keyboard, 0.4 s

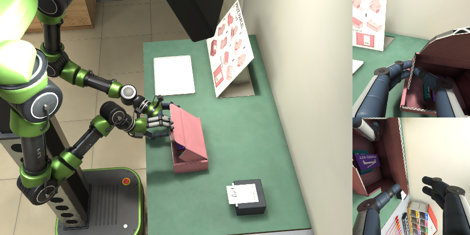R -72 1185 814, 94 33 11, 33 -94 3, 45, tips 0 -32 145, 12 31 146, -12 30 147. L -27 1296 976, 91 39 14, 17 -4 -99, 0, tips 0 9 143, 12 -5 145, -12 -8 145. Base. Camera 1434, -3 80 59, 100 3 0

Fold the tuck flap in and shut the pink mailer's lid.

L> thumb 0 1 1 index 0 1 -2
